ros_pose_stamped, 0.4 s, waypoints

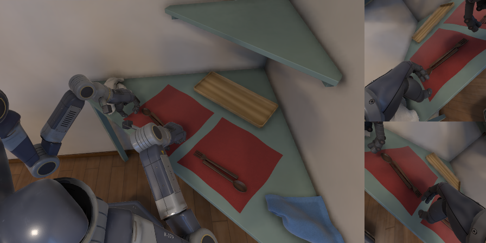R 427 -70 64, -1 0 -100, 98 20 -1, 25, tips 15 27 124, 24 67 125, 6 67 125, -10 40 66, -21 39 60. L 428 160 64, 0 0 -100, -98 22 0, 25, tips 15 -27 124, 24 -67 125, 7 -67 125, -10 -40 66, -22 -39 59. Base. Camera 158 -403 776, 42 42 -81, 66 -75 -5
right_pose: {position: {x: 0.4270, y: -0.0699, z: 0.0635}, orientation: {x: -0.634, y: -0.773, z: 0.003, w: 0.001}}
right_gripper: {position: 0.0250}
right_thumb: {thumb_x: 0.0152, thumb_y: 0.0268, thumb_z: 0.1244}
right_index: {index_x: 0.0235, index_y: 0.0668, index_z: 0.1254}
right_middle: {middle_x: 0.0060, middle_y: 0.0668, middle_z: 0.1253}
right_ring: {ring_x: -0.0098, ring_y: 0.0399, ring_z: 0.0662}
right_little: {little_x: -0.0215, little_y: 0.0393, little_z: 0.0599}
left_pose: {position: {x: 0.4278, y: 0.1597, z: 0.0638}, orientation: {x: -0.625, y: 0.780, z: 0.000, w: 0.000}}
left_gripper: {position: 0.0250}
left_thumb: {thumb_x: 0.0150, thumb_y: -0.0268, thumb_z: 0.1242}
left_index: {index_x: 0.0236, index_y: -0.0665, index_z: 0.1252}
left_middle: {middle_x: 0.0065, middle_y: -0.0671, middle_z: 0.1252}
left_ring: {ring_x: -0.0098, ring_y: -0.0403, ring_z: 0.0661}
left_little: {little_x: -0.0215, little_y: -0.0391, little_z: 0.0595}
base: {forward: 0.0000, left: 0.0000, turn_left: 0.000}

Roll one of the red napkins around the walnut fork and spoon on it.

right_pose: {position: {x: 0.4320, y: -0.0356, z: 0.0353}, orientation: {x: -0.632, y: -0.775, z: -0.001, w: 0.001}}
right_gripper: {position: 0.0252}
right_thumb: {thumb_x: 0.0152, thumb_y: 0.0274, thumb_z: 0.1247}
right_middle: {middle_x: 0.0060, middle_y: 0.0663, middle_z: 0.1257}
right_ring: {ring_x: -0.0100, ring_y: 0.0401, ring_z: 0.0655}
right_little: {little_x: -0.0211, little_y: 0.0385, little_z: 0.0594}
left_pose: {position: {x: 0.4382, y: 0.1600, z: 0.0365}, orientation: {x: -0.625, y: 0.780, z: 0.001, w: 0.000}}
left_thumb: {thumb_x: 0.0151, thumb_y: -0.0266, thumb_z: 0.1243}
left_index: {index_x: 0.0233, index_y: -0.0664, index_z: 0.1252}
left_middle: {middle_x: 0.0065, middle_y: -0.0671, middle_z: 0.1251}
left_ring: {ring_x: -0.0098, ring_y: -0.0403, ring_z: 0.0662}
left_little: {little_x: -0.0206, little_y: -0.0391, little_z: 0.0589}
base: {forward: 0.0001, left: -0.0001, turn_left: 0.000}
